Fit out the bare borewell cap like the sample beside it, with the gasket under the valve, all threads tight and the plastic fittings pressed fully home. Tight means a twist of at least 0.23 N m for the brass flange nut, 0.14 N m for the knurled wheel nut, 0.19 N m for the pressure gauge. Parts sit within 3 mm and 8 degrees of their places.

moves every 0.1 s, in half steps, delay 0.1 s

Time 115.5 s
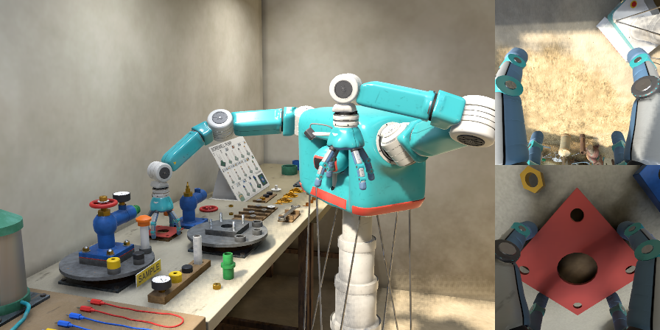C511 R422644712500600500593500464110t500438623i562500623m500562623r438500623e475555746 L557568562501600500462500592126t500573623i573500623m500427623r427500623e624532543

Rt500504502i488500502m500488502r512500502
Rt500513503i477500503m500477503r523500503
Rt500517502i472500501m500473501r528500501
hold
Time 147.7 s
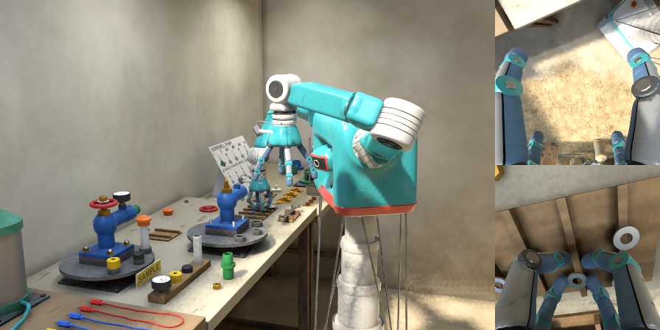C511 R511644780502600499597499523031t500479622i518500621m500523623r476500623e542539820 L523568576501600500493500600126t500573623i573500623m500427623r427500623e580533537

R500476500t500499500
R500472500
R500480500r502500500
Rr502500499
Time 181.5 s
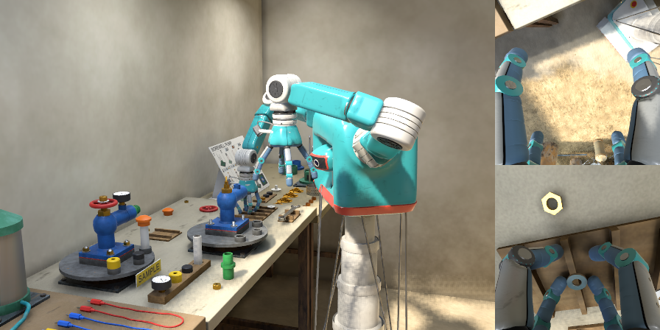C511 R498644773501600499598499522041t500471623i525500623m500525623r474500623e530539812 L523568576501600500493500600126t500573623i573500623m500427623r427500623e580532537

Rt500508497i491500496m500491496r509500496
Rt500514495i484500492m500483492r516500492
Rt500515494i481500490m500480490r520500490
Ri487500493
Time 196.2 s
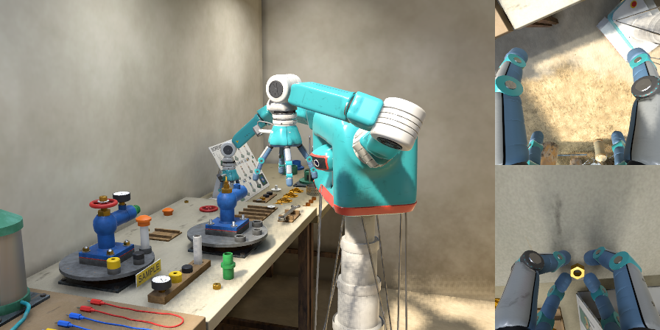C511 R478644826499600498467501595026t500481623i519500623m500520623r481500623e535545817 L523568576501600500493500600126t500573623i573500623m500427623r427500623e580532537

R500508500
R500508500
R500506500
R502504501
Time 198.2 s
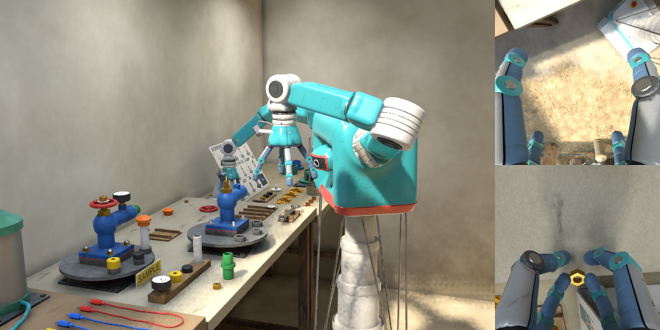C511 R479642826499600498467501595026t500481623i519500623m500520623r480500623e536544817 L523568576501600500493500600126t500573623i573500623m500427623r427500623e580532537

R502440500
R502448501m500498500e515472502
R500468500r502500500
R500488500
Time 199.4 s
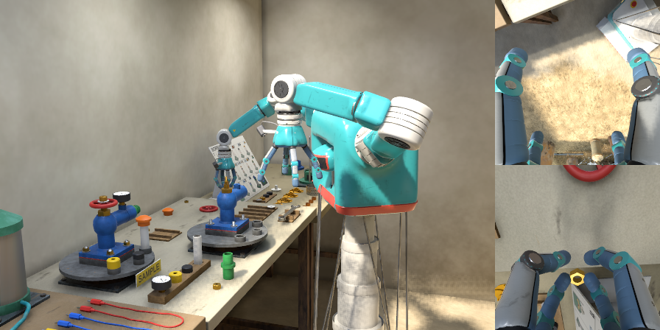C511 R472630821499600498463501593025t500481623i519500623m500519623r480500624e536538817 L527568574501600500488500599126t500573623i573500623m500427623r427500623e584532537

R498498499r503500499 L502498500 B499503556
B499504565
R500498498 L502498500 B499505573
Rm500498500r503500498 B498507576
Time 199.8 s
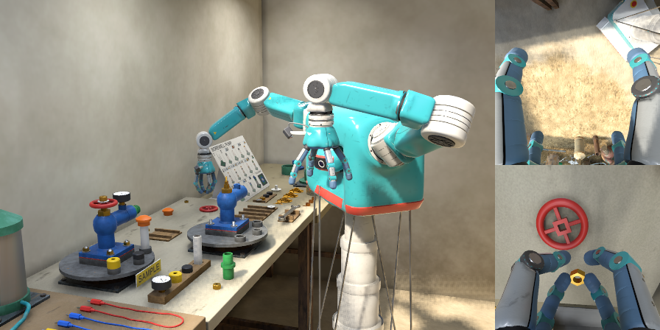C511 R451630801500600498448501586026t500481623i519500623m500519622r480500623e515538808 L547568566501600500472500596126t500573623i573500623m500427623r427500623e608532539

R500498498 B498509578
B499511580
Rr502500499 B500513580
B500515573
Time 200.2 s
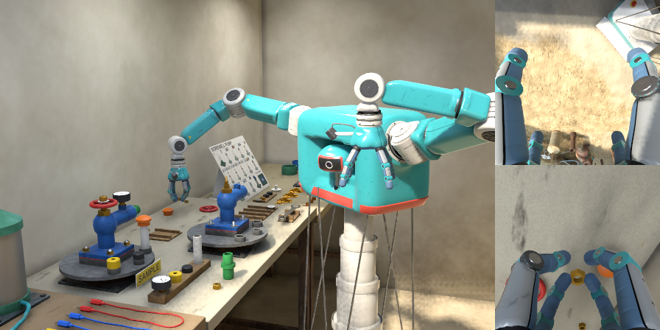C511 R427630767500600498430501572026t500481623i519500623m500520623r481500622e489538790 L574568561500600500451500587126t500573623i573500623m500427623r427500623e639532548

L500498500 B499517565
Rm500497499 B499519555
Rr501500500 B499521547
R500498500 B499522537
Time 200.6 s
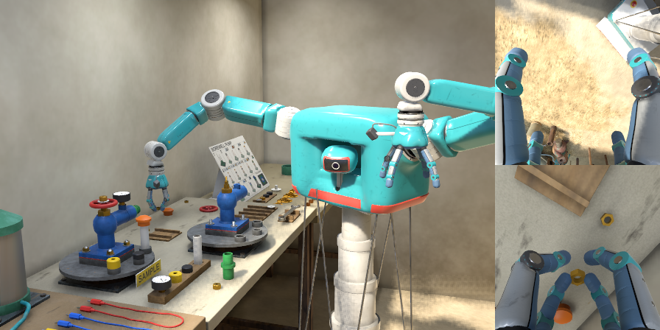C511 R413630736500600498418501557026t500481623i519500623m500520623r481500622e469538768 L597568561500600500435500576126t500573623i573500623m500427623r427500623e664532562

R500498502 L498498499 B499524526
R501498504m500497499 B498525513
Rr502500500
R503496505
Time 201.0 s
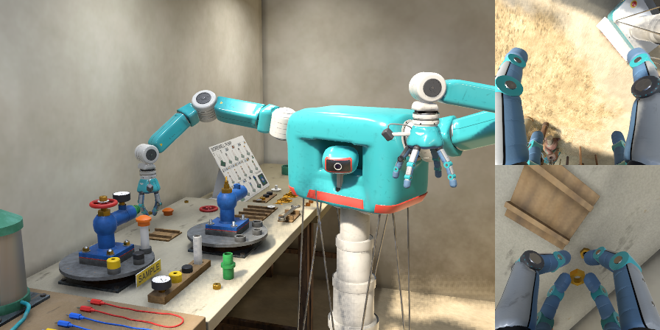C511 R409630725501600499415501552026t500481623i519500623m500520623r480500623e461538758 L603568561501600500430500572126t500573623i573500623m500427623r427500623e673532568

hold
hold
hold
hold
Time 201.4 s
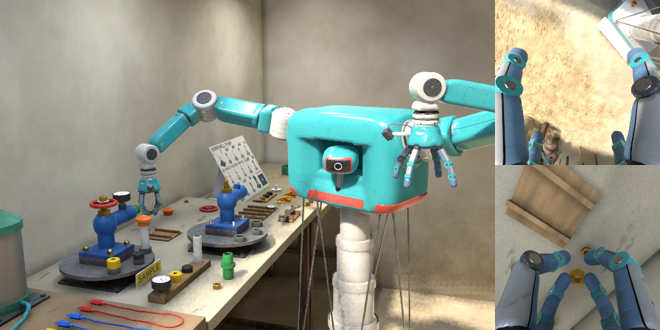C511 R410630725501600498414501552025t500481623i519500623m500519623r480500624e461538758 L603568561501600500430500572126t500573623i573500623m500427623r427500623e673532568

R521492495500516498500 B500500500
R542484485499534494500
R559480479499558488500r503500499
R570474474498578484500 L505498503
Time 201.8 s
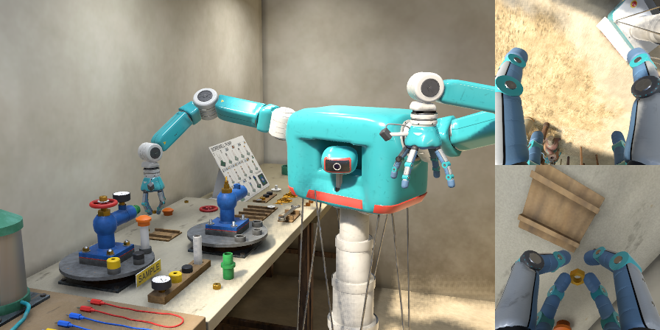C511 R415629723503600497425504566025t500481623i519500623m500519623r480500624e462536760 L602568560501600500431500572126t500573623i573500623m500427623r427500623e672532567

R576474473501590481500 L507496504
R571476472503598479500
R568478475506602476500
R566478477510602475500r503500498
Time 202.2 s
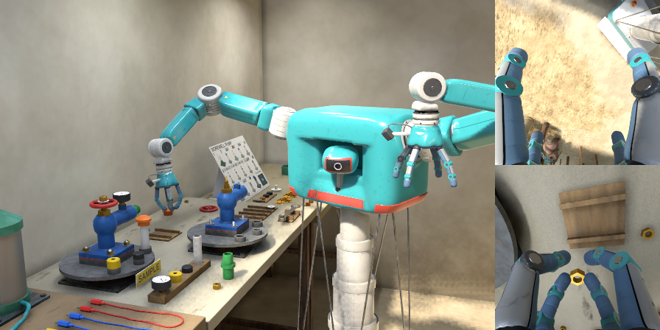C511 R431624717514599493484509598025t500481623i519500623m500519623r480500624e465533765 L603568561501600500431500572126t500573623i573500623m500427623r427500623e673532568

R567478479514600474500
R569478479516600473500 L500498502
R572480476519598470500 L498498500
R576484473521594470500
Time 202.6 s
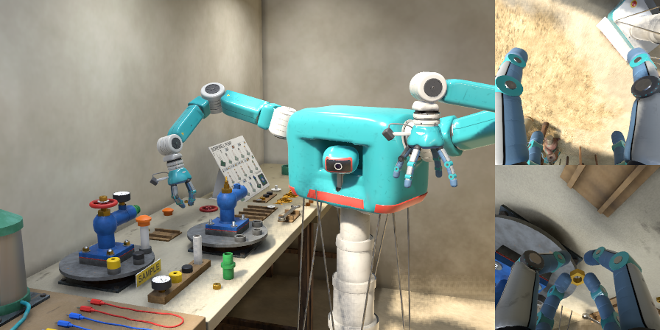C511 R446620711526596488556495583026t500481623i519500623m500519623r481500623e468532768 L604568561501600500430500572126t500573623i573500623m500427623r427500623e673532569

R581490471520584474500
R583498471517566479500
R570510474511538487500r502500500
R552520479
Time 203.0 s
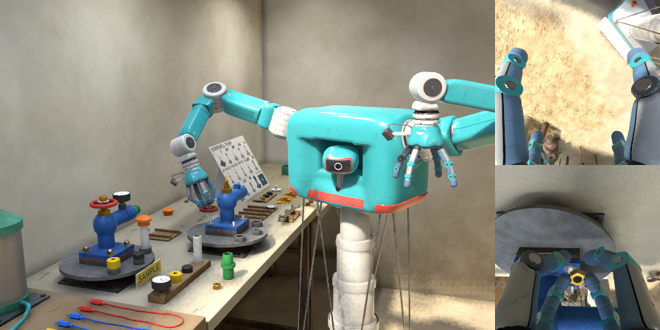C511 R463619705535592484588474540026t500481623i519500623m500519623r481500623e469531770 L604568561501600500430500572126t500573623i573500623m500427623r427500623e673532568

R528516489
R510504498
hold
hold
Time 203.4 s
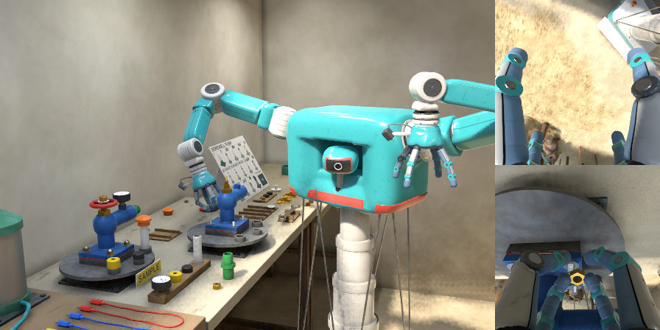C511 R468621703535592484588473538025t500481623i519500623m500519623r480500623e468531768 L603568561501600500430500572126t500573623i573500623m500427623r427500623e673532568

hold
R501500489
R501502481
R502500485r503500499
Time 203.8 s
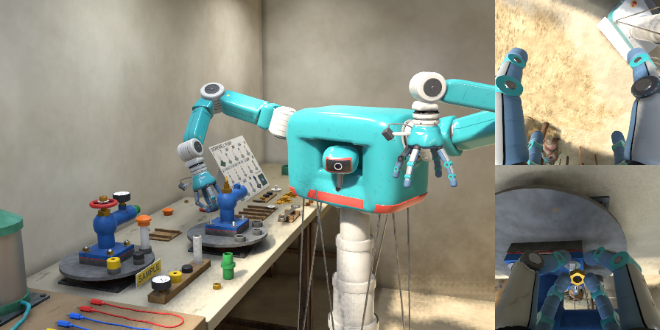C511 R468622701535592484588473538025t500481623i519500623m500519623r480500623e468531767 L603568561501600500430500572126t500573623i573500623m500427623r427500623e673532568

R501498496500502500500
hold
hold
hold
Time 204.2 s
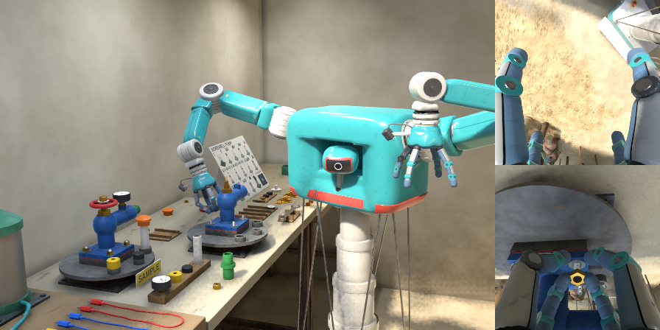C511 R469622700535592484589472537025t500481623i519500623m500519623r480500623e467531766 L603568561501600500430500572126t500573623i573500623m500427623r427500623e673532568

R507500496
R513504495
R511506495
R508506498
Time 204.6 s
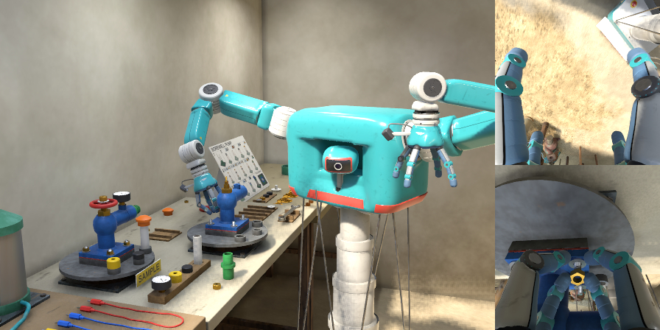C511 R470623699535592484589472537025t500481623i519500623m500519623r480500623e466532765 L603568561501600500430500572126t500573623i573500623m500427623r427500623e673532568

R506506499
R506506499
R504506499
R504506499r503500498
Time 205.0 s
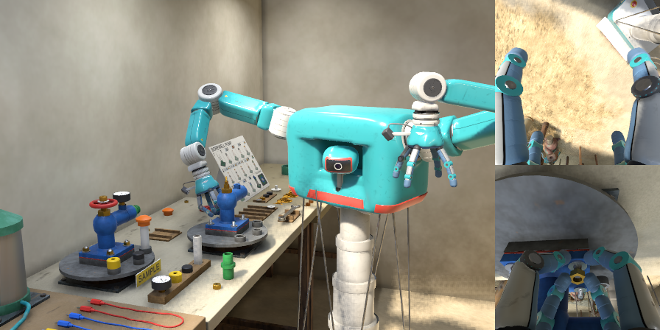C511 R471625699535592484589472537025t500481623i519500623m500519623r481500623e466532764 L603568561501600500430500572126t500573623i573500623m500427623r427500623e673532568

R502504500
hold
Rm500498500r502500499
hold
